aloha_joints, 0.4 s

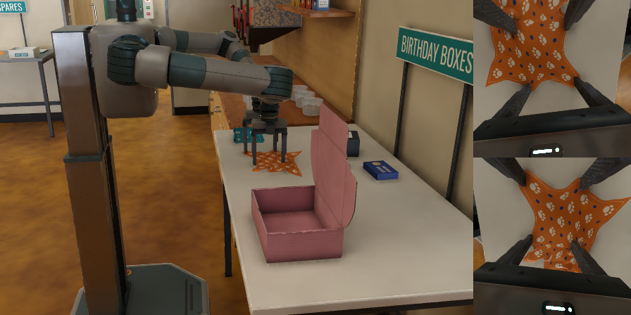R joints 82 4 -108 91 81 -71 1, 533 79 813, 0 1 -100, 100 -3 0, 100. L joints 84 42 -112 113 74 -68 -12, 519 212 813, 0 -1 -100, -100 -6 0, 112. Torso joints 743. Base. Camera 254 -1580 1474, 9 93 -36, 100 -10 -1
[1.459, 0.730, -1.958, 1.968, 1.297, -1.178, -0.205, 0.87, 1.426, 0.073, -1.892, 1.582, 1.411, -1.237, 0.017, 0.78, 0.743, 0.000, 0.000, 0.000]

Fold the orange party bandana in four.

[1.457, 0.751, -1.972, 1.968, 1.287, -1.170, -0.269, 0.96, 1.430, 0.072, -1.919, 1.625, 1.400, -1.228, 0.076, 0.93, 0.743, 0.000, 0.000, 0.000]
